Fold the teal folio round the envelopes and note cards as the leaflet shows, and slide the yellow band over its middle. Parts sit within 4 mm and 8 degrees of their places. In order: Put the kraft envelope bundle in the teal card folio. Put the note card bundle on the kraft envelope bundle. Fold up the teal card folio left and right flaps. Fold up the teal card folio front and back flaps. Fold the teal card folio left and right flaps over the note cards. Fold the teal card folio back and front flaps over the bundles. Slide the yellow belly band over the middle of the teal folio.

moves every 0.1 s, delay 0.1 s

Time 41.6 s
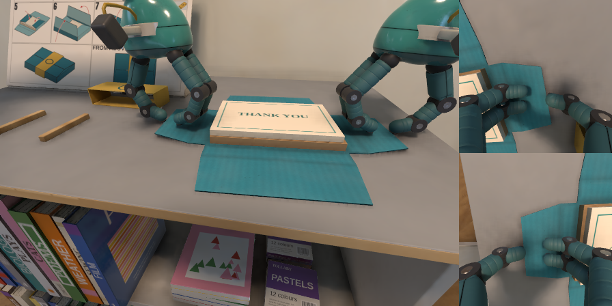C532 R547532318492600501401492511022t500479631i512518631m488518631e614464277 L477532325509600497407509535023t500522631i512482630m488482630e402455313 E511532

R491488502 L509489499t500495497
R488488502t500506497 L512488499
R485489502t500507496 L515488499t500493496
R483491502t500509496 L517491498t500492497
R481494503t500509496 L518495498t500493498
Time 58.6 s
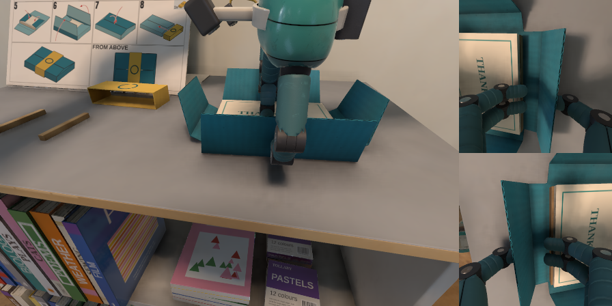C532 R510529303501599516511484598021t500480630i512518631m488518631e583461297 L514529343498599484511516598021t500520629i512482631m488482630e447462323 E511532

L500500500500500500500
Ri500495500m500494500 L500500500t500500501i500505500m500505500
Lt500501500
Ri500495500 Li500505500m500505500
Ri500495500m500494500 Lt500500499i500505500m500505500
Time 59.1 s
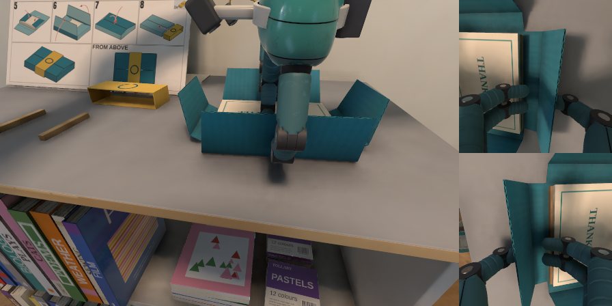C532 R510529303501599516511484598017t500480630i512515631m488514631e583461297 L514529343498599484510516598018t500520630i512485631m488485631e447462323 E511532

Ri500495500m500494500 Li500505500m500505500
Ri500495500m500494500 Lt500499500i500505500m500505500
Ri500495500m500494500 Li500505500m500505500
Ri500495500 Li500505500m500505500
Rt500503499i500499499m500499499 Lt500497500i500500499m500500499
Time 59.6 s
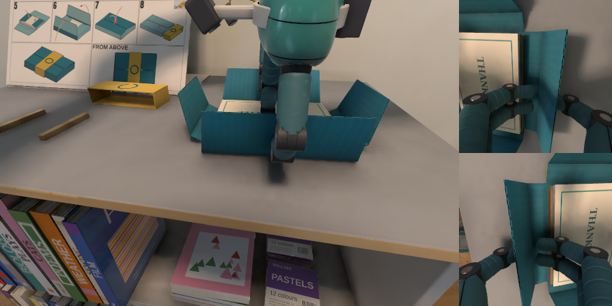C532 R510529303501599516511484598010t500481630i512508631m488506631e583461297 L514529343498599484510516598012t500521630i512492631m488492631e447462323 E511532

Rt500505498i500499498m500499498 Lt500495498i500500499m500500499
Rt500507497i500498498m500498497 Lt500493497i500501498m500501498
Rt500507497i500497498m500497498 Lt500493496i500503498m500503498
Rt500507497i500496498m500495498
Ri500496499 Lt500494498i500504499m500504499
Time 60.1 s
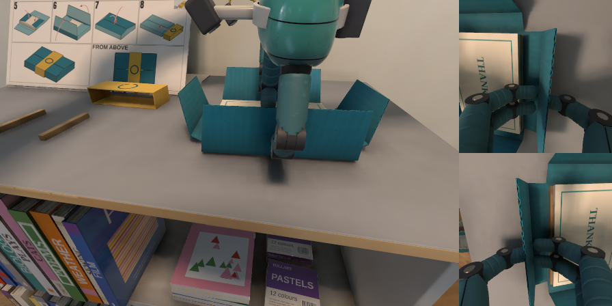C532 R510529303501599516511484598001t500486628i512505629m488503629e583461297 L514529343498599484510516598004t500515628i512494629m488494629e447462323 E511532

Rt500505499m500496499 Li500504499
Rm500496499 Lm500503500
Rt500505498i500497499m500495498 Lt500496499i500504499m500503499
Rt500506498 Lm500504499
R500500501 L500500499t500495498
